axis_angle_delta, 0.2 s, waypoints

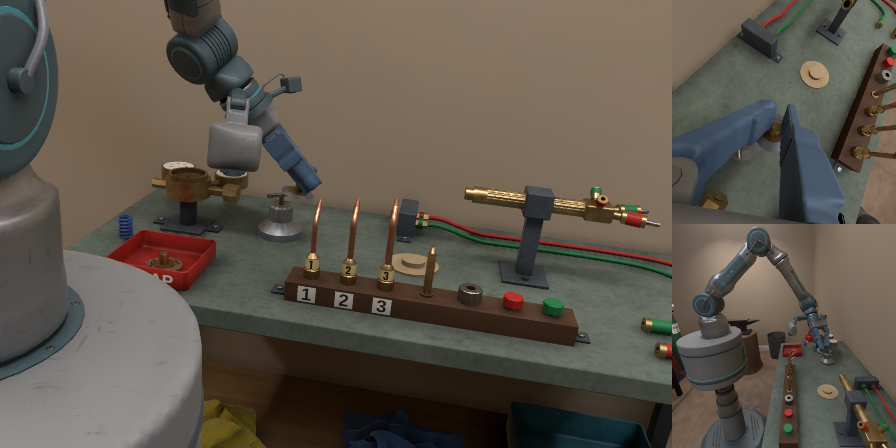R 532 -339 110, -3 -65 -76, -100 5 -1, 11. Camera -398 -164 404, 91 -22 -36, -20 -98 9

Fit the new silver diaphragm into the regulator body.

position: 2.7 5.0 1.0; rotation: -0.10 -0.08 0.99 14.1; gripper: 0.7
